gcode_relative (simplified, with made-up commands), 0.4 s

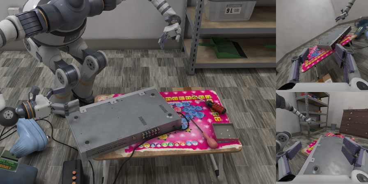R 463 -264 464, 18 98 -8, 98 -17 4, 115. L 431 368 448, 51 -86 -7, -79 -43 -45, 79. Camera 1240 -698 1133, -55 57 -61, 72 70 0

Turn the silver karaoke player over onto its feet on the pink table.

T1 G91 G1 X-4.4 Y-23.8 Z-28.3 A-3.5 B-15.0 C1.1 S85.0
T2 G91 G1 X39.9 Y-39.7 Z-6.8 A5.5 B-7.4 C-4.8 S74.5
